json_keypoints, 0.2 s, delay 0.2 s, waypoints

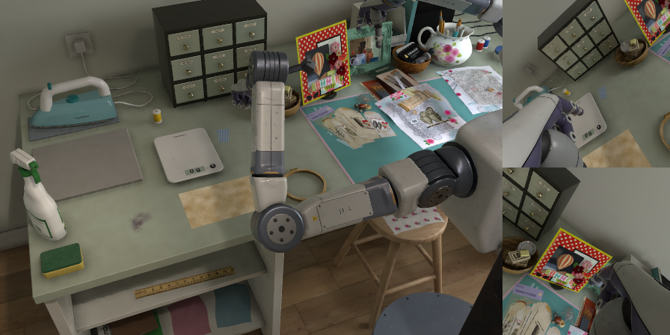R 597 67 633, 0 0 -100, 100 0 0, 67, tips 15 -9 124, 15 102 125, 6 44 75, -10 40 67, -21 39 60. L 392 490 599, 0 0 -100, -100 0 0, 72, tips 15 12 123, 16 -105 124, 6 -44 74, -10 -40 66, -22 -39 60. Base. Camera -548 853 1344, 69 -26 -67, -35 -94 -1
{"right": {"points": [596.6, 66.4, 753.4, 553.4, 66.6, 633.3, 640.3, 66.9, 633.5], "thumb": [15.2, -9.3, 123.6], "index": [14.9, 101.7, 124.7], "middle": [5.9, 43.5, 74.5], "ring": [-10.2, 40.0, 67.5], "little": [-21.1, 38.8, 59.8]}, "left": {"points": [392.4, 489.7, 719.4, 346.5, 489.6, 599.4, 438.4, 489.5, 599.4], "thumb": [15.1, 12.3, 123.0], "index": [15.6, -105.5, 123.8], "middle": [5.9, -43.6, 74.2], "ring": [-10.0, -39.9, 66.0], "little": [-21.6, -39.1, 59.9]}, "base": [0.0, 0.0, 0.000]}

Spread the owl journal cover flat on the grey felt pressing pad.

{"right": {"points": [568.7, -20.2, 712.8, 540.6, -9.4, 593.3, 596.7, -6.9, 593.5], "thumb": [14.3, 13.1, 124.3], "index": [14.7, 80.1, 125.1], "middle": [5.9, 43.7, 74.2], "ring": [-10.2, 40.3, 66.3], "little": [-20.8, 38.6, 59.4]}, "left": {"points": [392.5, 488.9, 719.7, 346.6, 488.9, 599.7, 438.3, 488.8, 599.7], "thumb": [15.0, 12.0, 123.1], "index": [15.7, -105.7, 124.2], "middle": [5.8, -43.3, 74.9], "ring": [-10.0, -39.9, 65.8], "little": [-21.0, -39.1, 60.7]}}
